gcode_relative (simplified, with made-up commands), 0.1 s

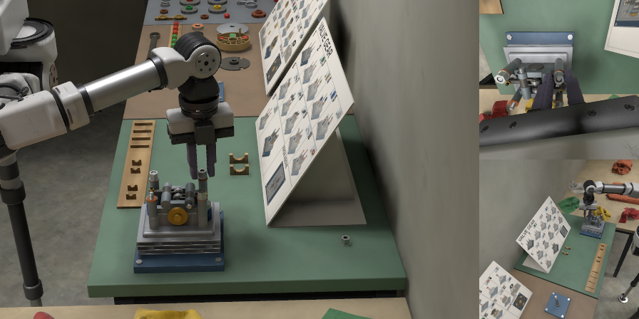R 593 -223 141, 0 -1 -100, 97 24 0, 20. Base. Camera 647 -1443 890, 1 86 -51, 100 -2 -1

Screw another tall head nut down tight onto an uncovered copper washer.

G91 G1 X0.0 Y0.0 Z0.0 A0.0 B0.0 C0.0 S0.0
